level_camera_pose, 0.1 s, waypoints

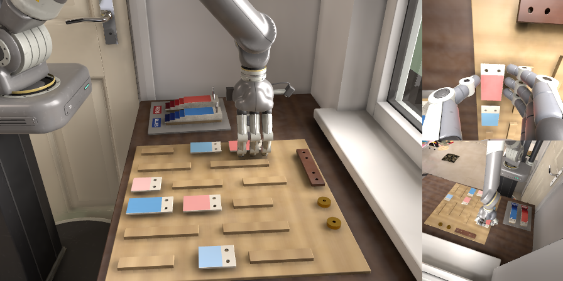R 93 517 884, 0 100 -2, 4 -2 -100, 52, tips 0 -39 176, 30 37 178, 0 36 178, -30 37 178. Camera 548, -1 50 87, 100 2 0
R523629471500600498504498400052t500500500i500500500m500500500r500500500

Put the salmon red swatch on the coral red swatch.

R523630471500600499504499400046t500505499i500498500m500498500r500497499
